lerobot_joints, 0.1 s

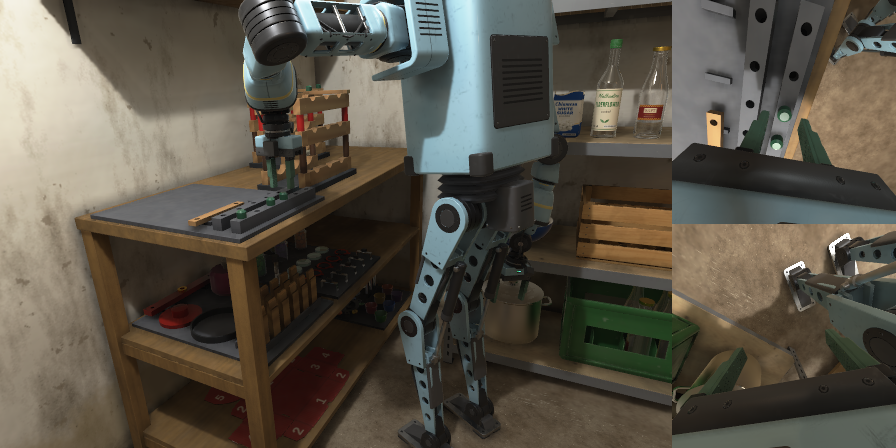R joints -10 17 -45 39 -162 8 -132, -26 -262 432, 6 13 -99, 31 94 14, 110. L joints 85 101 -106 132 72 -67 -31, 215 448 923, 0 -1 -100, -91 -42 0, 41. Torso joints 517. Base. Camera -734 999 1172, 76 -57 -32, -61 -79 -4
{"right_j1.pos": -9.6, "right_j2.pos": 17.1, "right_j3.pos": -44.9, "right_j4.pos": 39.2, "right_j5.pos": -162.3, "right_j6.pos": 7.7, "right_j7.pos": -132.0, "right_grip.pos": 100, "left_j1.pos": 84.9, "left_j2.pos": 101.2, "left_j3.pos": -106.4, "left_j4.pos": 132.3, "left_j5.pos": 71.6, "left_j6.pos": -67.0, "left_j7.pos": -30.9, "left_grip.pos": 38, "t1.pos": 516.9, "forward.pos": 0.0, "left.pos": 0.0, "turn_left.pos": 0.0}

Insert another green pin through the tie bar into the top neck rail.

{"right_j1.pos": -9.6, "right_j2.pos": 17.1, "right_j3.pos": -44.9, "right_j4.pos": 39.2, "right_j5.pos": -162.3, "right_j6.pos": 7.7, "right_j7.pos": -132.0, "right_grip.pos": 100, "left_j1.pos": 84.4, "left_j2.pos": 100.8, "left_j3.pos": -107.0, "left_j4.pos": 131.9, "left_j5.pos": 71.0, "left_j6.pos": -66.1, "left_j7.pos": -30.6, "left_grip.pos": 38, "t1.pos": 516.9, "forward.pos": 0.1, "left.pos": 0.0, "turn_left.pos": 0.0}
